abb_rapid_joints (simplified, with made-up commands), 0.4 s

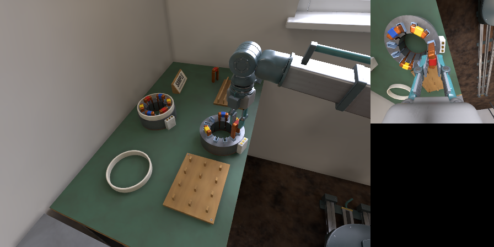R joints 5 98 112 112 0 -98 104, 724 -63 133, 0 0 -100, -94 34 0, 19. Torso joints 581. Base. Camera 664 434 620, 33 -63 -70, -92 -38 -9
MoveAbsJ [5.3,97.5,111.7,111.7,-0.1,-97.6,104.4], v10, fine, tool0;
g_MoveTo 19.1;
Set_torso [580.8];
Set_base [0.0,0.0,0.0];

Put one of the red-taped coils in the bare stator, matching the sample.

MoveAbsJ [5.3,94.4,109.7,109.7,-0.1,-94.4,104.3], v100, fine, tool0;
g_MoveTo 13.2;
Set_base [0.0,0.1,0.0];
